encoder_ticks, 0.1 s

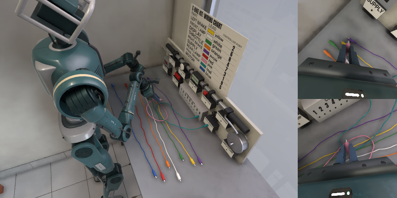R joints 19 -3 -50 102 -19 -101 59, 441 -4 90, 55 -15 -82, -25 -97 0, 12. L joints 3 18 -13 120 -7 -94 45, 443 281 87, 49 29 -82, 49 -87 -1, 11. Torso joints 508. Base. Camera 89 -764 908, 26 67 -70, 93 -36 0
2268,2017,1478,3212,1836,899,2721,12,2079,2254,1895,3414,1970,979,2555,11,508,0,0,2048

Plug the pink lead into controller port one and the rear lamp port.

2280,2016,1487,3191,1850,918,2710,0,2093,2256,1890,3400,1983,990,2540,0,508,0,0,2048
